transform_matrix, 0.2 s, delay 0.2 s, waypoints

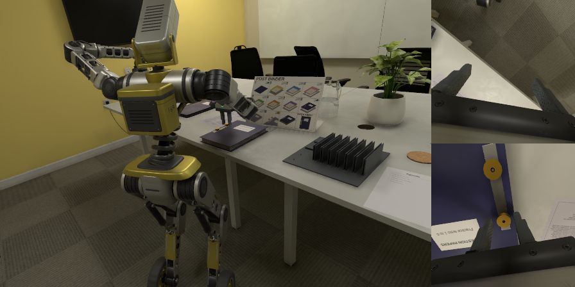R 515 -94 53, 1 -1 -100, 42 91 -1, 37. L 364 301 275, 0 0 -100, 0 100 0, 110. Base. Camera -817 -524 548, 85 33 -40, 31 -94 -10
right matrix: -0.906 0.422 0.010 0.515 0.422 0.906 -0.013 -0.094 -0.014 -0.008 -1.000 0.053; gripper: 0.037
left matrix: -1.000 0.000 0.000 0.364 0.000 1.000 -0.001 0.301 0.000 -0.001 -1.000 0.275; gripper: 0.110
base: 0.000 0.000 0.000

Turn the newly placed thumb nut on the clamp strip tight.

right matrix: -0.997 -0.070 0.010 0.515 -0.070 0.997 -0.014 -0.094 -0.009 -0.015 -1.000 0.053
left matrix: -1.000 0.000 0.000 0.363 0.000 1.000 0.000 0.302 0.000 0.000 -1.000 0.275
